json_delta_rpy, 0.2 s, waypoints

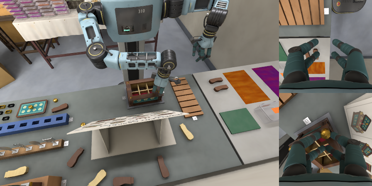R 438 64 95, -4 -9 -100, 88 -48 1, 20, tips 18 -18 131, 19 18 131, -19 7 128, -19 -7 127. L 310 341 180, 1 0 -100, -100 4 -1, 32, tips 19 24 131, 19 -25 132, -19 -23 131, -19 24 131. Base. Camera 840 -119 691, -56 11 -82, 20 98 -1

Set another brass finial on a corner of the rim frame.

{"right": {"position": {"x": -8.0, "y": 8.3, "z": -0.6}, "rotation": {"roll": -0.1, "pitch": 0.0, "yaw": -34.5}, "grip": 0.05, "thumb": {"thumb_x": 0.2, "thumb_y": 7.8, "thumb_z": -2.6}, "index": {"index_x": 0.0, "index_y": -13.8, "index_z": -5.0}, "middle": {"middle_x": 0.0, "middle_y": -1.4, "middle_z": -0.5}, "ring": {"ring_x": 0.0, "ring_y": 1.4, "ring_z": -0.4}}, "left": {"position": {"x": 0.0, "y": 0.2, "z": -0.1}, "index": {"index_x": 0.0, "index_y": -0.1, "index_z": 0.0}, "middle": {"middle_x": 0.0, "middle_y": 0.1, "middle_z": 0.0}, "ring": {"ring_x": 0.0, "ring_y": -0.5, "ring_z": 0.1}}, "base": {"forward": 0.2, "left": 0.0, "turn_left": 0.0}}
